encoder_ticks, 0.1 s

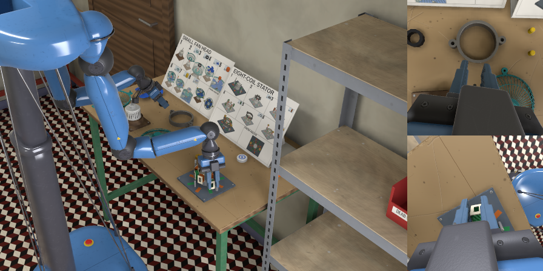R joints 27 4 98 -12 -100 80, 400 -432 73, -7 -20 -98, -94 34 0, 21. L joints -12 0 104 0 -71 0, 550 121 116, 54 -11 -83, -20 -98 0, 26. Torso joints 758. Base. Camera -590 -1649 1403, 50 65 -57, 79 -61 0
2358,2088,3166,1909,908,2960,21,1917,2053,3231,2046,1240,2050,26,758,0,0,2048

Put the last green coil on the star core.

2361,2093,3156,1932,907,2991,0,1917,2053,3232,2046,1240,2050,26,758,0,0,2048
